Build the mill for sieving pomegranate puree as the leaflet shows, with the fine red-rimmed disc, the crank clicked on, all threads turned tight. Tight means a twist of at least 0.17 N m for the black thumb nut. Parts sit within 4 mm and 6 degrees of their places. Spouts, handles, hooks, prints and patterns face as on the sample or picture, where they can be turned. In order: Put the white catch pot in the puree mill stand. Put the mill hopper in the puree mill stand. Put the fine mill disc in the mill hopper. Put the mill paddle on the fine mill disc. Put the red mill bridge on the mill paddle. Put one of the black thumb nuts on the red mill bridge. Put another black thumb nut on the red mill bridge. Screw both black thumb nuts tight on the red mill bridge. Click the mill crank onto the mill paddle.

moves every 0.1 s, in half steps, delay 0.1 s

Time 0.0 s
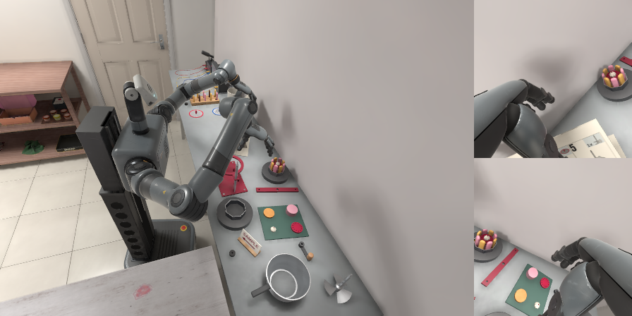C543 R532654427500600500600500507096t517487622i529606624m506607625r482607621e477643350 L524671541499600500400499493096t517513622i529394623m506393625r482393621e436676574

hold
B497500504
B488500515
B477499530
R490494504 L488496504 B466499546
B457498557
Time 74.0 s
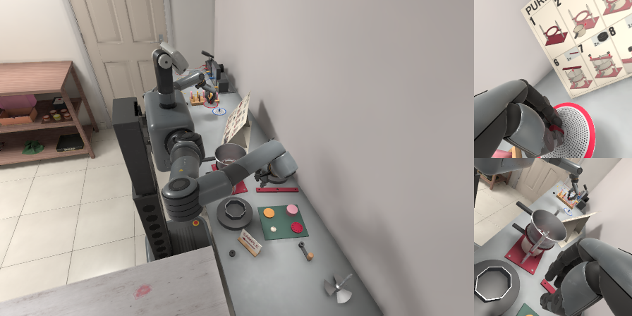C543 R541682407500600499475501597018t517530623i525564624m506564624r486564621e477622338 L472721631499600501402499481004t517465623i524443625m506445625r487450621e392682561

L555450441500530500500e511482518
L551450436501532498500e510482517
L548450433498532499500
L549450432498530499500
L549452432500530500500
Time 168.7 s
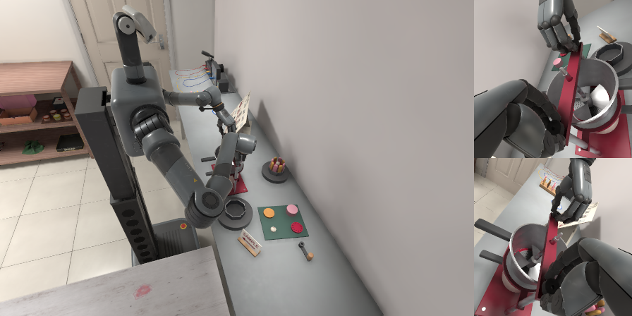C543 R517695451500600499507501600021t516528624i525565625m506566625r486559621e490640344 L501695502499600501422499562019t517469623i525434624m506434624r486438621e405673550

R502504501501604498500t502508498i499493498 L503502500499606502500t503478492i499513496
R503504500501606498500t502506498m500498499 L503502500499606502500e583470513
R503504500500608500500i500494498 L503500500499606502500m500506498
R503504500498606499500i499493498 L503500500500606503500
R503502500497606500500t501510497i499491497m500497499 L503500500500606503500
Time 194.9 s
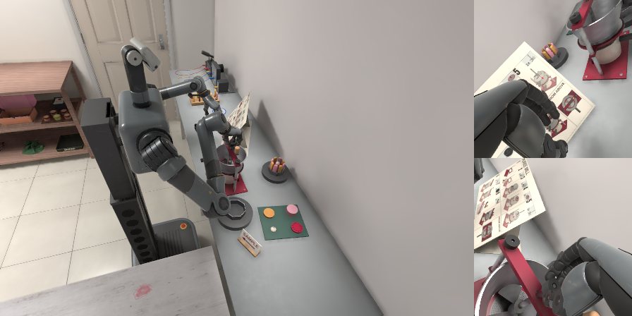C543 R510689476504600502574496568013t515533622i525563624m506563625r487556621e497693384 L478708559500600500410500543032t517478623i526429624m506429624r485428621e375682554

R502506501500510500500
R503506500500510500500
hold
R501504498
hold
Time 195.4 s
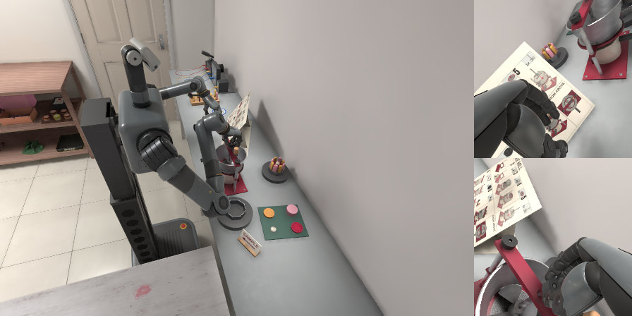C543 R509690476504600502578496562013t515533622i525563624m506563625r487556621e496693385 L478708559500600500410500543032t517478623i526429624m506429624r485428621e375682554

hold
Rt505527489i499483494m500488496
Rt501510497i500494498m500496498
Rt500499500i500501500m500501500r500501500
Rt500499500i500501500r500502500
Rt500499500i500501500m500502500r500503500
Rt500499500i500502500m500502500r500503500
Rt500494500i501506500m500506500r499507500
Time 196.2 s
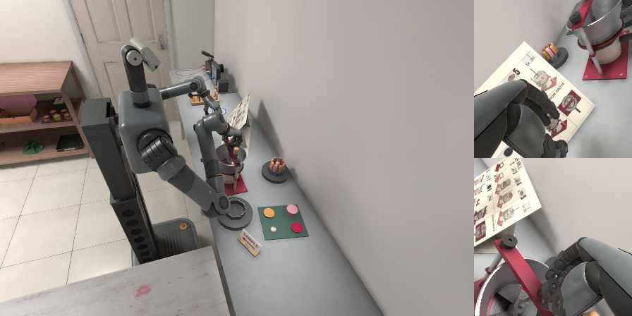C543 R510691476504600502578496562018t515530623i525565625m506564625r486558621e496693385 L478708559500600500410500543032t517478623i526429624m506429624r485428621e375682554

Rt501490500i501509500m500509499r499513500
Rt501492501m500507500r499510500
Rt501497501i500501500m500502500r499507500
R500498500
R500492500
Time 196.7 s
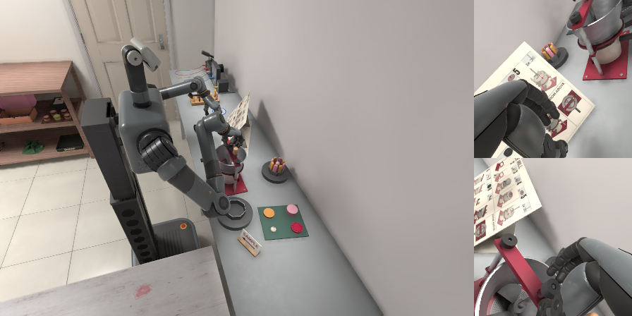C543 R510691476504600501578496562036t516521623i526574625m506573625r485570621e496693384 L478708559499600500410500543032t517478623i526429624m506429624r485428621e375682554

R500484500
R499470502
R499460502
R500454500
R500452500t500498500i500502500m500502500r500502500
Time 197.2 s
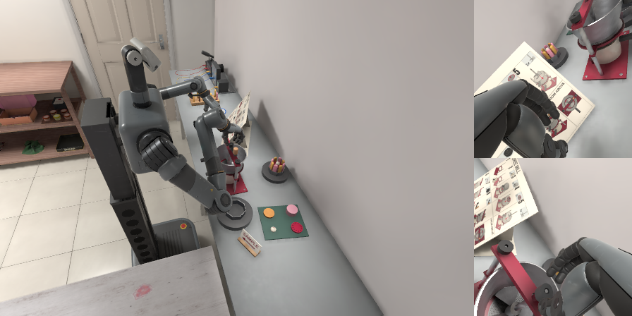C543 R510685476504600501578496562033t516522624i526572625m506572625r485572621e498692388 L478708559500600500410500543032t517478623i526429624m506429624r485428621e375682554

R500454500t500492500i501507500m500507500r499508500
R500462500t500492500i501508500m500508500r499508500
R500478500
hold
hold
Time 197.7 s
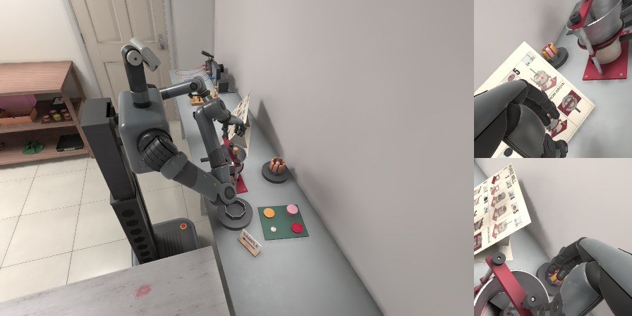C543 R510675476504600501578496562048t516515624i527579625m506580625r485579621e502688395 L478708559500600500410500543032t517478623i526429624m506429624r485428621e375682554

hold
hold
hold
hold
hold
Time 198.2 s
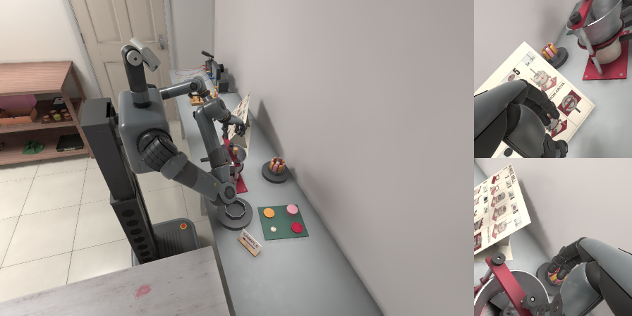C543 R510675476504600501578496562049t516514624i527580625m506580625r484580621e502688395 L478708559500600500410500543032t517478623i526429624m506429624r485428621e375682554

hold
hold
hold
hold
hold
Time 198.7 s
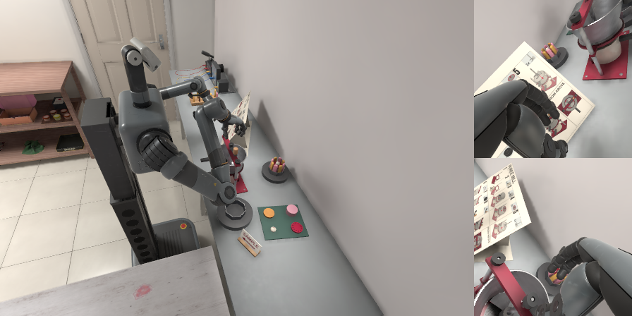C543 R510675476504600501578496562049t516514624i527580625m506580625r484580621e502688395 L478708559500600500410500543032t517478623i526429624m506429624r485428621e375682554

done
